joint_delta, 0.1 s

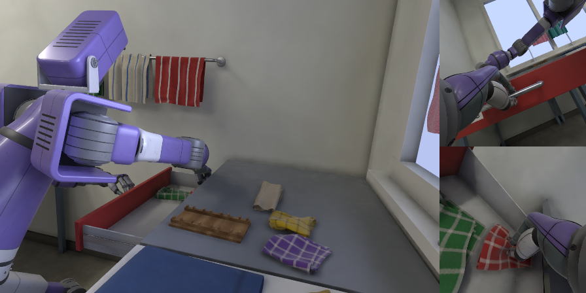R joints 112 1 -95 49 47 -51 37, 713 37 690, 12 -22 -97, 91 41 2, 0, tips 14 33 124, 17 51 126, 6 45 63, -10 43 56. L joints 31 50 -13 93 141 -67 -94, 403 178 699, 5 -79 -62, -26 58 -77, 0, tips 14 -44 123, 21 -55 125, 4 -50 123, -12 -48 120. Torso joints 262. Base. Camera -190 -773 1157, 76 62 -21, 64 -76 6

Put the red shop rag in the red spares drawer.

R495510497515491501511500t505530487i506470484m500500501r500500500 L499503502503501500501500t501483492i500508497m500501500r500500500 B500500500
